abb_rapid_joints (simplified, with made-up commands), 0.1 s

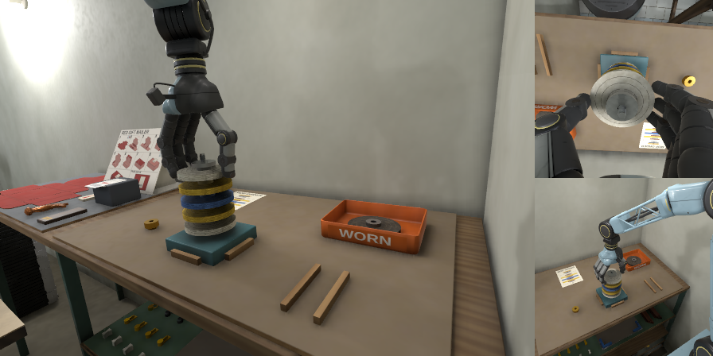R joints 12 19 28 110 -11 54 -68, 632 113 186, 0 0 -100, 1 100 0, 105, tips 0 -68 176, 30 54 178, 0 60 178, -30 54 178. Torso joints 479. Base. Camera 230 -311 278, 81 54 -22, 54 -84 -7
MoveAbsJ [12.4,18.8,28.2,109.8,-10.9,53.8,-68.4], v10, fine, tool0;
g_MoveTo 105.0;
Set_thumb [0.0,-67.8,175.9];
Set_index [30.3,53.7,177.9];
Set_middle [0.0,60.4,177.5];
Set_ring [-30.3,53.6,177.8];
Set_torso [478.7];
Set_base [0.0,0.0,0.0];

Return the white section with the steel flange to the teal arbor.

MoveAbsJ [12.5,18.7,28.2,109.8,-10.8,53.8,-68.5], v10, fine, tool0;
g_MoveTo 90.4;
Set_thumb [0.0,-60.4,176.7];
Set_index [30.3,51.6,177.9];
Set_middle [0.0,51.8,177.6];
Set_ring [-30.3,52.5,177.8];
Set_base [-0.1,0.0,0.0];
